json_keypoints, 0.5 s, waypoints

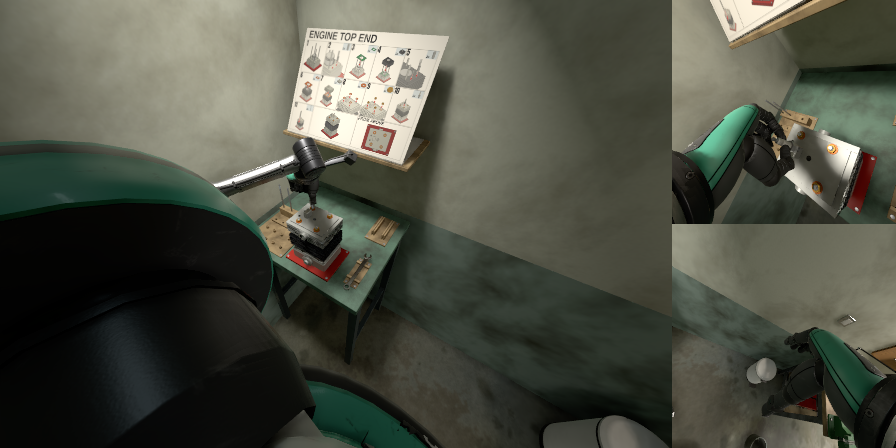R 378 -440 532, 0 0 -100, 100 0 0, 96, tips 15 -12 123, 21 106 124, 4 106 125, -13 107 122, -28 104 102. L 394 473 254, 0 1 -100, -47 -88 -1, 1, tips 18 -35 106, 19 -55 108, 6 -45 62, -10 -43 56, -22 -42 51. Base. Head 43 45. Camera 60 55 679, 52 48 -71, 68 -73 0
{"right": {"points": [378.2, -439.8, 652.4, 320.1, -439.8, 532.4, 436.1, -439.7, 532.3], "thumb": [15.0, -12.1, 123.1], "index": [21.1, 105.6, 124.2], "middle": [4.0, 106.3, 125.3], "ring": [-12.5, 106.7, 121.6], "little": [-28.1, 104.4, 102.2]}, "left": {"points": [394.4, 471.2, 374.1, 389.4, 463.8, 254.0, 399.0, 482.0, 254.2], "thumb": [18.3, -34.7, 105.8], "index": [19.0, -55.2, 107.9], "middle": [6.4, -45.4, 62.4], "ring": [-10.2, -42.9, 56.3], "little": [-21.6, -41.6, 51.0]}, "base": [0.0, 0.0, 0.000], "head": [0.751, 0.784]}

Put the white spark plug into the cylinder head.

{"right": {"points": [377.9, -439.6, 652.8, 320.0, -439.6, 532.8, 436.0, -439.5, 532.9], "thumb": [14.9, -12.0, 123.1]}, "left": {"points": [388.3, 458.7, 346.6, 382.1, 450.3, 226.6, 392.2, 467.6, 226.6], "thumb": [18.8, -39.9, 103.7], "index": [20.1, -49.2, 104.1], "middle": [6.4, -45.0, 62.8], "ring": [-10.3, -43.0, 56.6], "little": [-21.1, -41.5, 51.0]}, "base": [0.0, -0.1, 0.000]}
